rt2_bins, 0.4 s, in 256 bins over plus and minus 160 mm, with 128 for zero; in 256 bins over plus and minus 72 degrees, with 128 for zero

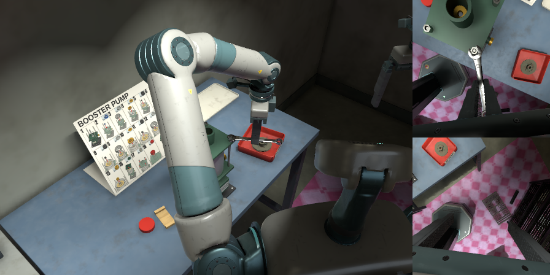R 455 -345 418, 1 0 -100, 0 -100 0, 128. L 511 46 266, 0 0 -100, 96 -27 0, 13. Base. Camera -313 318 1088, 71 -10 -69, -14 -99 0

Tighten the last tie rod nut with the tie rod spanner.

0 128 128 128 128 128 128 0 112 135 128 129 128 100 255 128 128 128
